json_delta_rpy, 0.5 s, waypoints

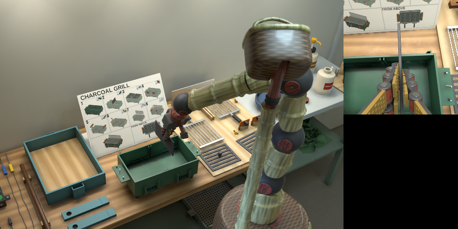R 464 147 1041, 43 -9 -90, -19 -98 1, 5. Base. Camera -554 1023 2216, 59 -52 -62, -63 -77 5

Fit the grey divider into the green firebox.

{"arm": {"position": {"x": -37.5, "y": 61.6, "z": -6.5}, "rotation": {"roll": 0.7, "pitch": 0.2, "yaw": 0.1}, "grip": 0.00}}
